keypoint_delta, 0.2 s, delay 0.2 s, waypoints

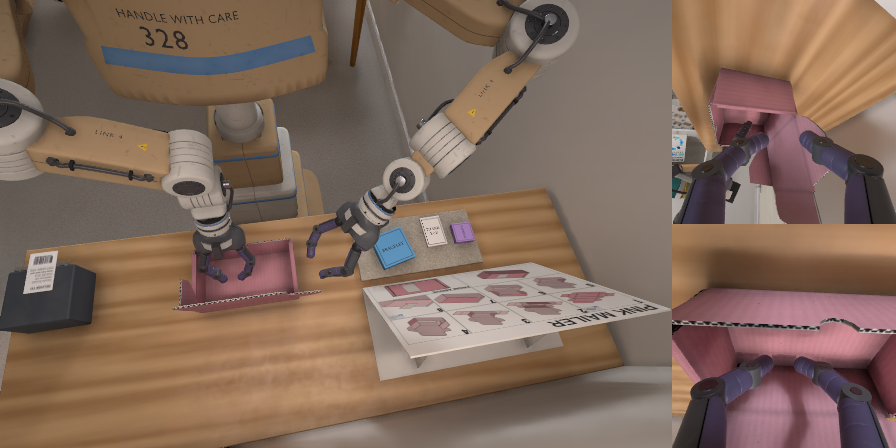R -168 707 169, 6 92 -40, 99 0 16, 20, tips 0 -19 146, 0 18 146. L 12 627 180, -58 71 -40, 53 -5 -85, 30, tips 0 24 146, 0 -23 147. Base. Camera 754, 7 92 38, 100 -7 0

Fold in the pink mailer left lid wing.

R499535501502498498502498498t500500500i500500500 L532535477493472478483468470t500500500i500500500 B500500500
